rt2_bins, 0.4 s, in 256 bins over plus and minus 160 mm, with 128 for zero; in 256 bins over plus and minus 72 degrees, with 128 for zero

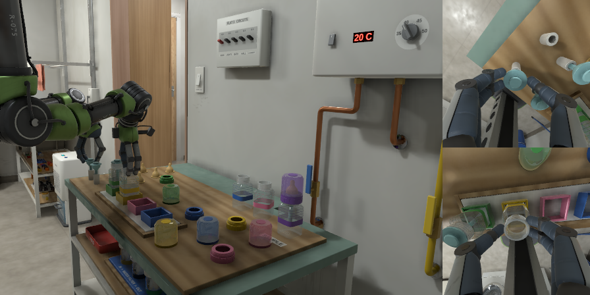R 401 -2 128, 1 -1 -100, -2 -100 1, 34, tips 0 -27 145, 12 24 146, -12 25 147. L 381 350 95, 0 0 -100, 64 -77 0, 35, tips 0 26 146, 12 -25 147, -12 -26 147. Base. Camera 11 -1039 400, 57 80 -18, 81 -58 2

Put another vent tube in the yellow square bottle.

0 128 128 128 128 128 128 216 128 126 129 128 130 129 128 129 129 128 128 134 128 128 128 216 128 127 127 128 128 128 128 128 128 128 128 128
